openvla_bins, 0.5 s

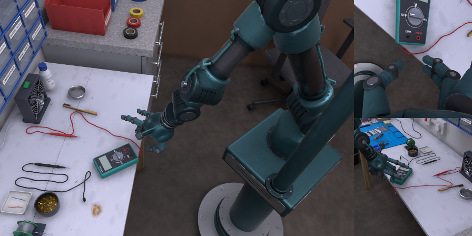R -103 76 997, -51 46 73, -54 -83 14, 36, tips 0 -28 144, 35 102 129, 12 26 147, -12 26 147, -35 102 130. Camera 1654, 9 -63 -77

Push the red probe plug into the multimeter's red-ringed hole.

130 129 132 127 130 131 69 128 129 128 128 128 128 128 127 128 128 126 128 128 129 127
